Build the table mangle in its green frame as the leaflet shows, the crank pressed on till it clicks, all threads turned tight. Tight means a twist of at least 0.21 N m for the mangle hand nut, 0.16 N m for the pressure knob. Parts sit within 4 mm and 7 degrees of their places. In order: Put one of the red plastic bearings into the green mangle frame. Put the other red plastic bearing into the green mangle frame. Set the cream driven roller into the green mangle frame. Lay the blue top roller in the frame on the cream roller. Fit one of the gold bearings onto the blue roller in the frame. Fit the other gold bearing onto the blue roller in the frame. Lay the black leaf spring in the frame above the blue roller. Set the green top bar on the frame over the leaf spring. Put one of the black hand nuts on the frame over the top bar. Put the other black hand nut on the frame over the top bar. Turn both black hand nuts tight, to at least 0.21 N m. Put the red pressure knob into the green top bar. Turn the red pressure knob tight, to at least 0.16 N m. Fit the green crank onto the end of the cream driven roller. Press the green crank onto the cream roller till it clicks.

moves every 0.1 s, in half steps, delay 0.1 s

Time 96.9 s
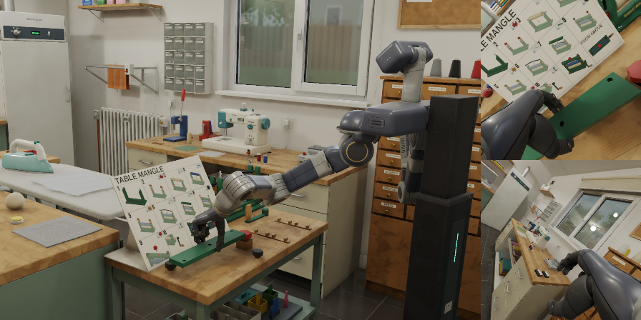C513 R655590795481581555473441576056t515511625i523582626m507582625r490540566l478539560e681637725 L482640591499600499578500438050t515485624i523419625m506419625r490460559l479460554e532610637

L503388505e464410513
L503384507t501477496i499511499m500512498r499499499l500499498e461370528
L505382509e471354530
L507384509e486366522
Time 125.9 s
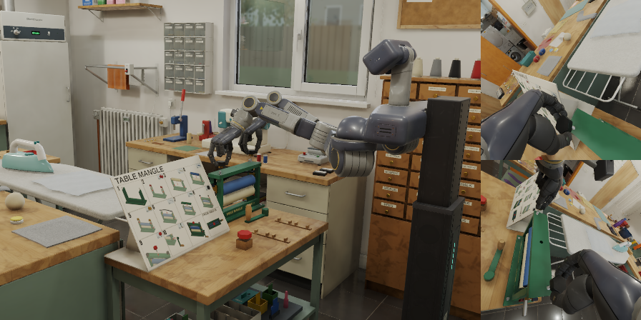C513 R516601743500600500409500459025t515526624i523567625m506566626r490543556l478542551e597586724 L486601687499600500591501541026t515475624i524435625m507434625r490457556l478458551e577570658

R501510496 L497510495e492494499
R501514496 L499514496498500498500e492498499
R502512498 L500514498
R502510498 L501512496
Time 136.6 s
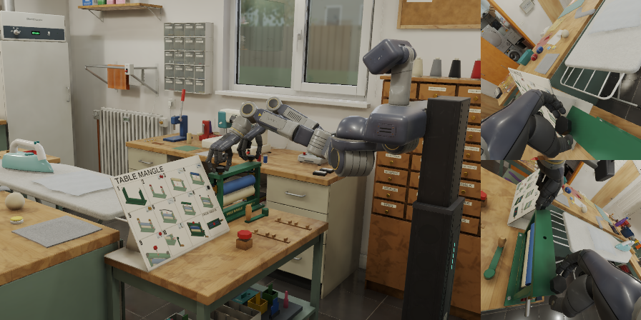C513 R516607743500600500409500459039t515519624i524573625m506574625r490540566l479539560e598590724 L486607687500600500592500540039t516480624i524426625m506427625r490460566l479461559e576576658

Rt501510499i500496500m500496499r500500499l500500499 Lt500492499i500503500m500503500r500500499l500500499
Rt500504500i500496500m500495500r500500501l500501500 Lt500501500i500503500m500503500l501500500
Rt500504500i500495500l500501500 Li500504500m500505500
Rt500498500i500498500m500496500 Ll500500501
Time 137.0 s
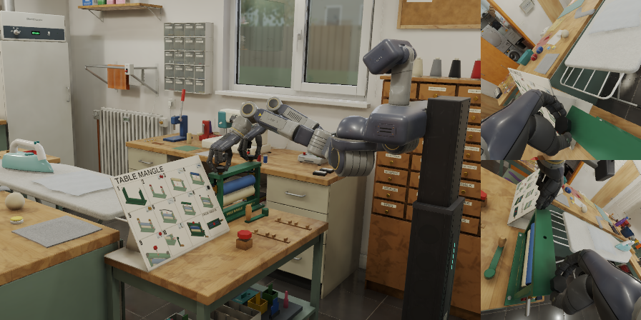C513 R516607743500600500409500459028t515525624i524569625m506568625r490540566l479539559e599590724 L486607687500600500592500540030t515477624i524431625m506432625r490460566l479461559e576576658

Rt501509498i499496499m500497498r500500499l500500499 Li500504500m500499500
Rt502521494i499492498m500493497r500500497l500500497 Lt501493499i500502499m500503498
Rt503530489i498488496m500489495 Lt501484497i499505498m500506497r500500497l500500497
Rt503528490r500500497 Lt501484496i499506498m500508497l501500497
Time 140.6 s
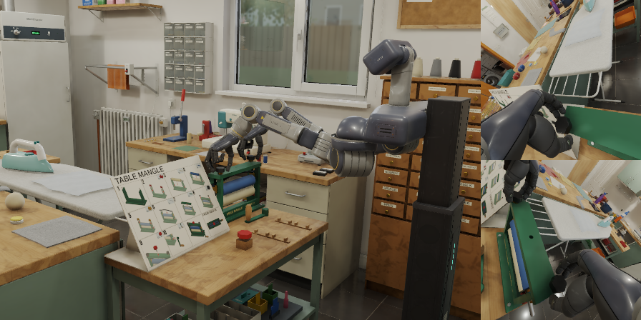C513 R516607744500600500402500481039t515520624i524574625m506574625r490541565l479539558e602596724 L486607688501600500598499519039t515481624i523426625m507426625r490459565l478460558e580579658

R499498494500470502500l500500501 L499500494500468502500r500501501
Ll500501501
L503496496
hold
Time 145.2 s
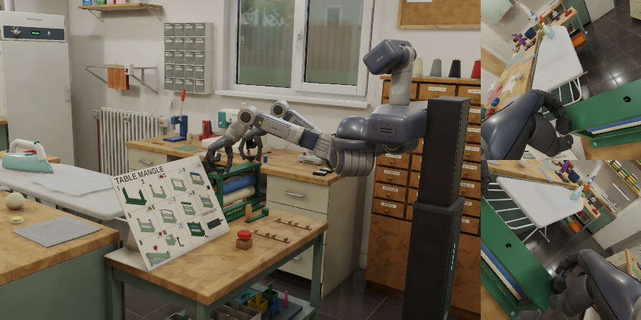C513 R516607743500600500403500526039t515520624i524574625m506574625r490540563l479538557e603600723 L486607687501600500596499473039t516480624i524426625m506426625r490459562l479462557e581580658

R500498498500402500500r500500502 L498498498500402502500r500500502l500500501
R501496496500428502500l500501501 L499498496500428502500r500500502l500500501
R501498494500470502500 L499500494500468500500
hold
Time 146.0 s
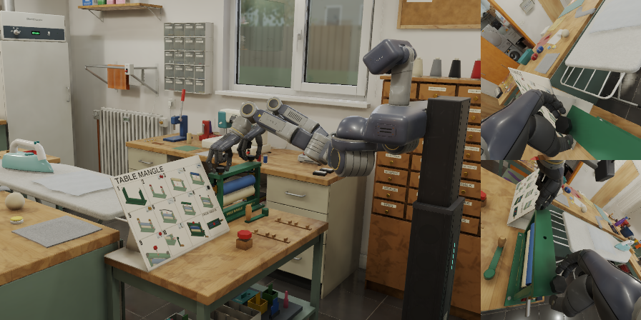C513 R516607743500600500409500460039t515520624i524574625m506574625r490540566l478539559e599590724 L486607687501600500591500541039t516480624i524426625m506426625r490460566l478461559e574580657

Rt501505500i499495500 Lm500505500
Rt501509498i499496499m500496499r500500499 Lt500491498i500504499m500504499r500500499
Rt500503500i500496500m500496500r500500501 Lt500501500i500504500m500504500r500499500
Rt500499500i500496500m500496500 Lt500501500i500504500m500504500
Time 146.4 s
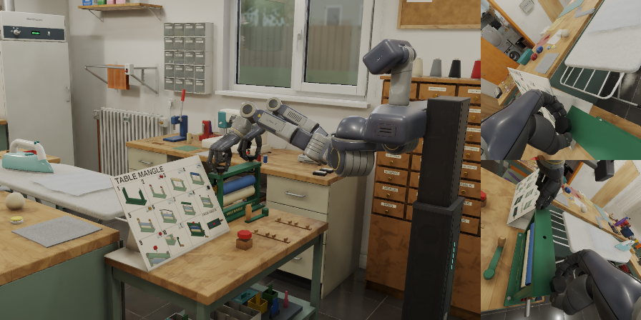C513 R516607743500600500409500459029t515525624i523569625m506569625r490540566l478539559e599590724 L486607687501600500592499540029t515476624i524431625m506431625r490460566l478461559e574580657

Ri500501500r500500501 Lm500499500r500500501
Rt500504499i500498499m500499499 L501498496t500497500i500501500m500501500
R503498496t502516496i499494498m500496498r500500497l501500499 Lt501486497i499504499m500506498r500500498l500499499
Rt502524493i499489497m500492496l501500497 Lt502478494i499508498m500510497r500500497l501500497
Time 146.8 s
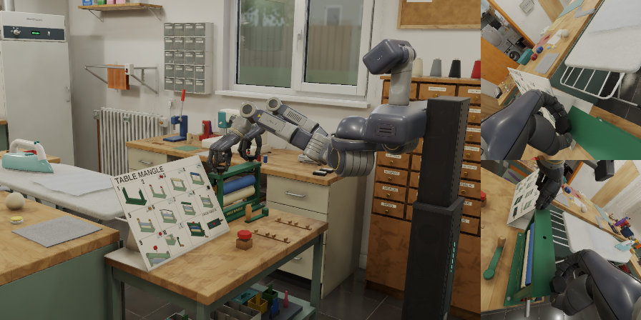C513 R515607743500600500409500460029t515524624i524568625m506566625r490540566l478539559e599590724 L485607687501600500592499540029t515477624i524434625m506432625r490460566l478461559e574580657

Rt502520495i499491498m500492497r500500497 Lt502481494i499508497l501499497
R501496496500512500500t502518495i499490498r500500497l501500497 L501498496500512500500t501481494i499510497m500511496r500500497
R501498496502550500500r500500497 L500498498502550500500t501481495r500500497l501499498e530504503
R501498496502584498500r500500497l501501498 L500498498502584500500l500500498
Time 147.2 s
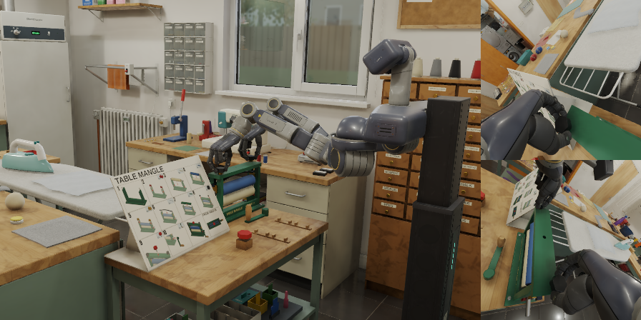C513 R516607743500600499407500463025t515527624i524567625m506566624r490540563l479539556e599591724 L486607687501600499593500537025t516474624i524435625m506433625r490460563l479460556e574580658

R501498496500598500500t502520494r500500497l500500498 L503498496502596500500t502479494r500500497l500500498
R501498496500598500500t503523492i498488496m500490496l500500498e505526493 L501500496500598500500t502475492i498511497m500512496l500500498
R499498496500598500500t504526491i498487496m500489496r500501497l500500498 L501498496500600500500t502473491i498513496m500514495r500499497l500499498
R498498498500600500500l500501498 L499498496500600500500r500499497l500499498
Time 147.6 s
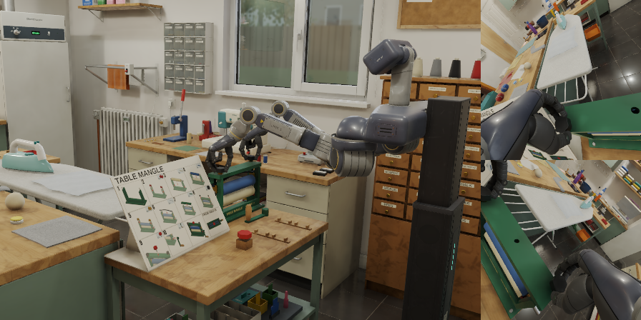C513 R516607743500600500404500529024t514527624i524567625m506566625r490540559l479539554e603600723 L486607687501600500596499472024t516474624i524435625m506434625r490460560l479460554e581579658

R498496498502602500500 L499500496500602500500
R498496498502608498500m499489496r500501498l500501499 L498500498502608500500t502472490r500499498l500499499
R498498498500612498500 L498498498502612500500
R498498498500612500500e431436451 L498498498502612500500e393474469
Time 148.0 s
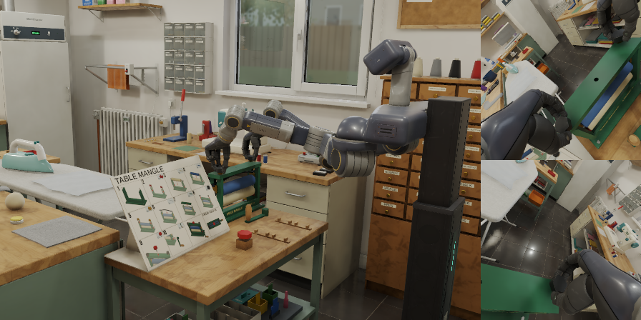C513 R516607743500600500451500587024t514527624i524566625m506565625r490541557l479540552e595598718 L486607687501600499549499413024t516474624i524436625m507434625r490459557l478459552e569572657

R500496498502586500500t505527491r499501499l500501499 L499498496502586500500m499512495r499499499
R500496498502542498500 L501498496502544500500
hold
Lt498473491
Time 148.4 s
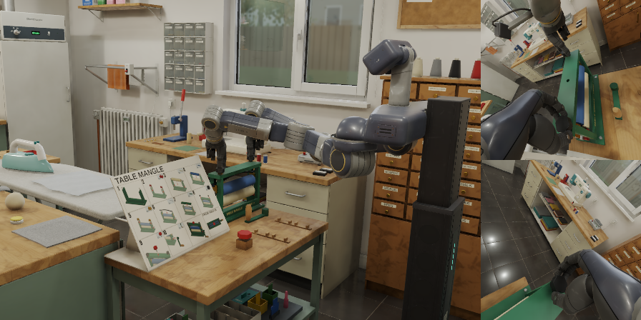C513 R516607743500600500509500600024t513527624i524566625m506566625r490542556l478542551e585589710 L486607687501600500491501400024t518473624i524435625m506435625r490458556l478458551e554569652

Rt507527490r500501500
Rt503514496i499494498m500494498 L500498498498498500500t499486496i499507498m500506498
R500498500498496500500t499500500i500499500m500499500r500499500 L500500498498496500500t501500500i500500501m500501500
R500498500498490500500t500498500i500501500m500501500r500499500 L500500498498490500500t501501500i500498500m500499500
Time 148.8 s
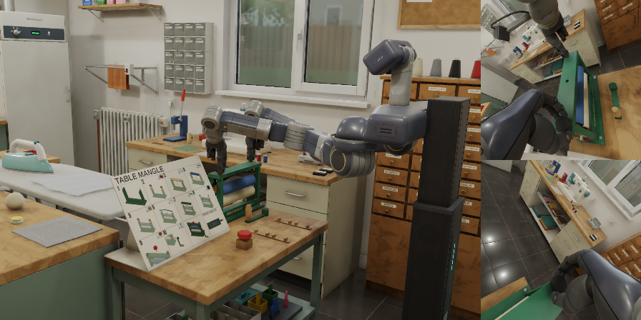C513 R516607743500600500509499600024t514527624i524566625m506566625r490543556l478542550e585588710 L486607687501600500491501400024t517474624i524435625m506434625r489458556l478458551e554569652

R500498498500484500500t500498500i500503500m500503500 L500500498498484500500t500502500i500497500m500497500
R502498498500462500500t500498500i500504500m500504500 L500500498498462500500t500503499i500496499m500496499
R502500498498426500500t501495500i500506500m500507500r500499502l500499501 L502500498498426500500t499506500i500493500m500494500r500501502l500500502e569514523
R504500499498402500500r500499504l500499503 L504500499498402500500t498504500i499494500m500495500r501503503l500502504
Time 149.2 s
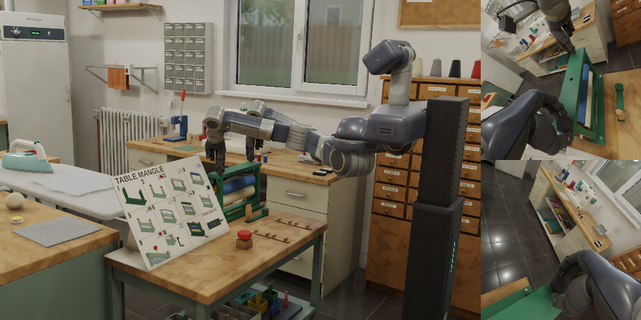C513 R515607743500600501493499600030t513524624i524569625m506569625r490542556l478542550e588591712 L485607687501600500507500400030t518477624i525431625m506432625r489458556l478458551e557570654

R506498499498396500500t502497500l501498506 L506498499498396502500i499497500r500502506l500501503e588530518
R504498499500396500500m501501500r500499506l501499504 L504498499498396502500r500501504l501502505
R500500498500398502500 L500500498500398502500m500499500r500500503l501501504
R500502498498400502500r500500504l500500502 L498502498500400502500t499499500r500500502l501501504
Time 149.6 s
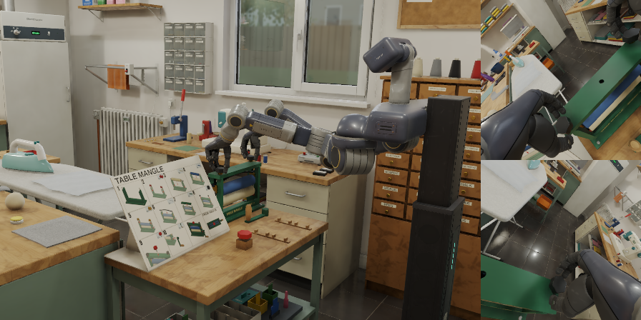C513 R516607743501600500427500568039t515520624i524573625m506574625r490541561l478540555e600599720 L486607687501600500573499432039t516481624i524426625m506427625r490460561l478460555e576575658

R500500498498402500500r500500502 L500500498498402500500r500500502e510524500
R500498498500402500500r500500502 L500500498498404500500r500500502
R500498498500402500500r500500502l500500502 L500496498500402500500r500500502
R500496498500410502500 L499498496500408502500r500500502
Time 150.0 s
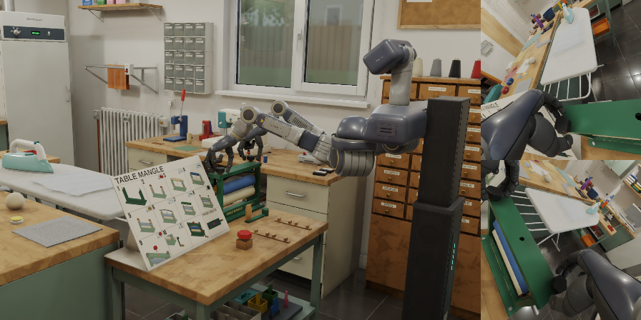C513 R516608743501600500400501501039t515519624i524573625m507574625r490540565l478540557e603598724 L486607687501600499600499498039t515480624i524426625m506426625r490460564l478461559e580582658

R501498494500446502500 L499498494500444502500
R501498494500482502500l501500501
L503498496
R502498498500500500500
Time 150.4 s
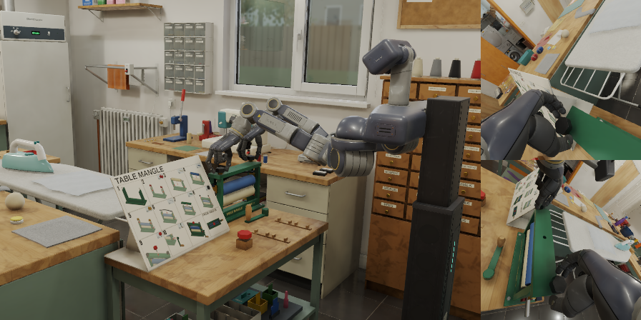C513 R515607743500600500408500460039t515519624i524573625m507574625r490540566l478540559e599590724 L485607687500600499592500540039t515480624i524426625m506426625r490460566l479461559e573581657

R502498498
hold
hold
hold
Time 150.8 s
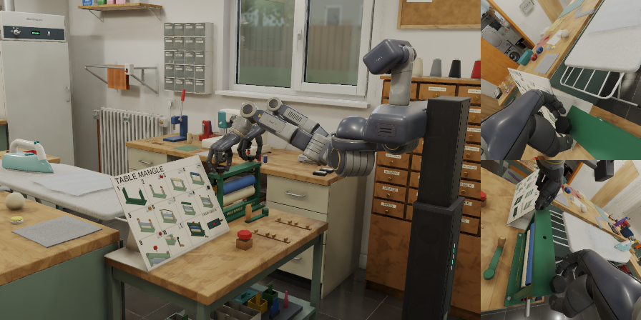C513 R516607743500600500409500460039t515519624i524573625m507574625r490540566l479540559e599590724 L486607687501600499592500540039t515480624i524426625m506426625r490460566l479461559e573581657

hold
R503498496
L501498496
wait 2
Rt500505500i499496500m500495500 Lt500495500i500504500m500505500
Ri499495500 Li500505500
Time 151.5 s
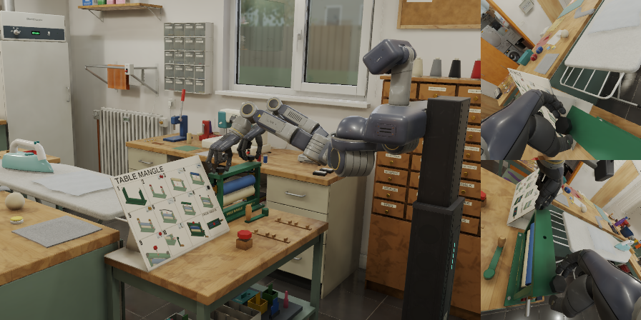C513 R516607743500600500408500460039t515519624i524573625m507574625r490540566l479540559e599590725 L485607687501600499592500540039t515480624i524426625m506426625r490460566l479461559e573581657

Rt501508499i499497500m499496499r500500499l500500499 Lt501492499i500503500m500504499r500500499l500500499
Rt500502500i500498500m500497500r500499500l500499500 Lt501483495i499507498m500507497r500500497l501500498
Rt500503500i500496500m500495500r500500501 Lt502474492i499511497m500511496l501500497
Rt500498500i500501500r500500501 Lt502474491i499511497r500500497
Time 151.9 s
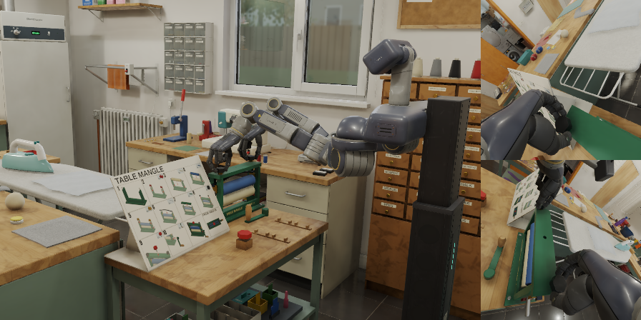C513 R516607743500600500408500460029t515525624i523569625m506569625r490540566l479539559e599590725 L486607687501600499592500540026t515473624i523433624m506432624r490460564l479461558e573581657

Rt500501500i500500501m500499500 L499498494i499511497m500512496r500500497l501500497
Rt501512497i499495499m500496498r500501498l500501499 Lt502474491
Rt502522494i499490497m499491496r500500497l501500497 Lr500500497l500499498
Rt501514496i499493498m499493497r500500497 Lr500499497l500500498
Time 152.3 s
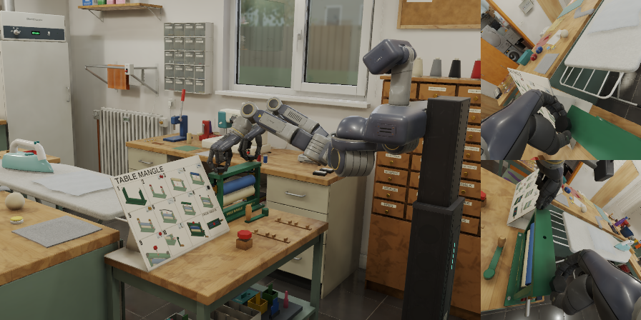C513 R516607743500600500408500460026t515526624i523568625m507567625r490540566l479539559e599590724 L486607687501600500592500540024t516473624i524434624m507433624r490460561l479461555e574581657

R501496494500510500500t501516496i499492498m499492497r500500497l501501497 L499498494500508500500l500500498e504496501
R501496496500546498500t501517495r500500497l501500497 L499498496502544500500r500499498l500499498e528502502
R501498496500582498500t502519495i499490498m500490497r500500497 L499498496502582498500
R501498496502596500500t502520494r500500497l500500498 L499498494500598500500
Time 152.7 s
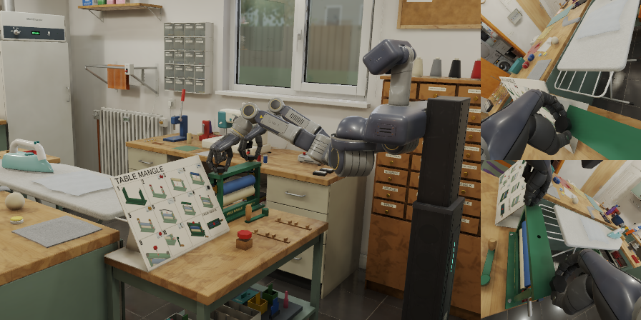C513 R516607743501600499402501482025t515527624i523568625m506566625r490540562l479539555e601593725 L486607687501600500598499519024t516473624i523434624m507433624r490459558l479460552e577581658

R501498496502598500500t503522493i499488497m500488496r500500497l500500498e509526495 L499500494500598502500m499511496r500499499l500499499
R499498496500598500500t503525492i498487496m500487495 L499500496502598500500
R499498496500600500500t503526491i498486496r500501498l500501498 L499498496502598500500
R499498496500602500500 L499498496502602500500r499499499
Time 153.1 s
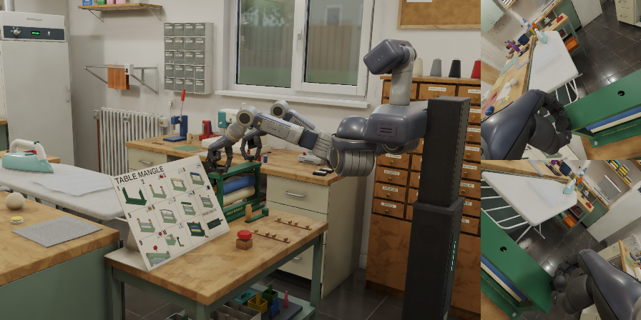C513 R516607743500600500415500552024t515527624i524567625m506566625r491540559l479539553e603600723 L486607687501600499585498448024t517473624i524434624m506433624r490459557l478459551e580578658

R498498498500606500500i498487496r500501498 L499498496502608500500
R500498498500610500500 L496498497502612498500
R500496498500612498500t504527490r499501499l500501499 L496498497502612498500
R500496498500592498500 L498498498502590498500e410474468
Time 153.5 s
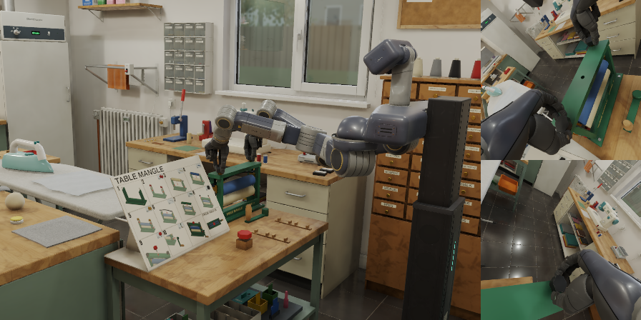C513 R516607743499600499478500597024t514527624i523567625m506566625r491541557l479540551e593596716 L486607687501600499522499402024t517473624i524434624m506433624r490458556l478459551e565572656

R500496498502548498500 L499498496502548498500
R502496498t505527491r500502499 L500498498502514500500
Lt498475491r500499500
hold
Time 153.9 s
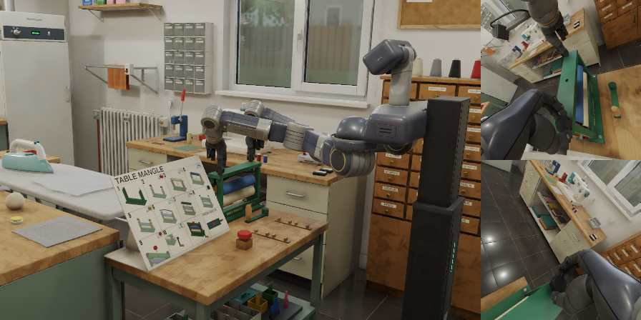C513 R516607743500600500509500600024t514527624i523567625m506566625r490542556l478541551e585589709 L486607687500600500491500400024t518472624i524433624m506433624r490458556l478459551e553569652

Rt503515496i499493498m500493497 L500498498t498486496i499506499m500506498
R500498498500498500500t500501500i500499500m500499500r500499500 L500498498500496500500t500499500i500501500m500501500r500501500
R500498498500492500500t500499500i500501500m500501500 L500498498500492500500t500501500i500499500m500499500
R500498498500484500500t500498500i500503500m500503500 L500500498500486500500t500502500i500498500m500498500
R502498498500464500500t500497500i500504500m500504500e525520524 L500500498498464500500t500503500i500496500m500497500
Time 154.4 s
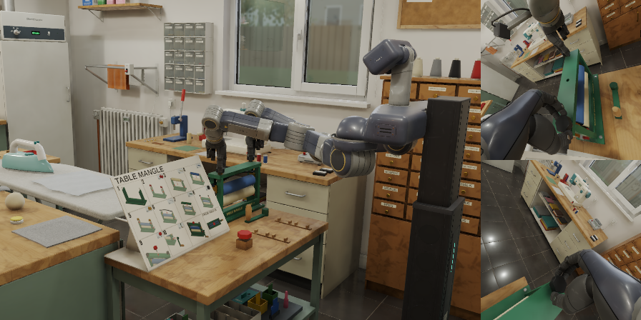C513 R516607743500600500506500600027t514525624i524568625m506567625r490542556l478541551e585589710 L486607687500600500494500400027t518474624i524432625m506432625r490458556l478459551e554569653

R502500498498430500500t500494500i500506500m500506500r500499502l500499501 L502500498498430500500t500503500i500496500m500496500
R504500499498406500500i500503500m500506500r500497503l500498505 L504498501500404500500t500503500m500498500e585520525
R506500499498396502500t501497500i500502500m500503500r500499506l500499504 L506496501500396500500t499503500m500499500r500501502l500501501
R504498499500396502500r500499504l500499503e553526537 L504496499498396500500t498503500m500499500r500502503l500501504
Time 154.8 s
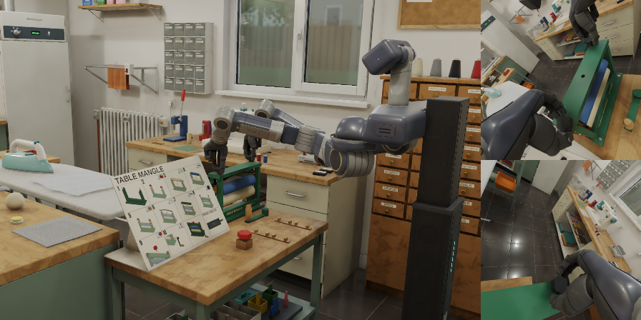C513 R515607743501600500461500592038t514520624i524573625m506573625r490541558l478540552e594596717 L485608687501600500540499408034t518477624i524428625m506428624r490458556l478459551e567572657

R500498498500398500500r500500503l501499504 L502500498498398502500r500501506l500501503
R498500498500400500500r500500502l501499504 L500500498500400502500t498501500m500498500l501501506
R500502498498402502500r500500502l501500504 L500500498500402500500m500499501r500500503l501501504
R500500498498402502500r500500502l500500502 L500498500500402500500i500499501r500500502l501501504
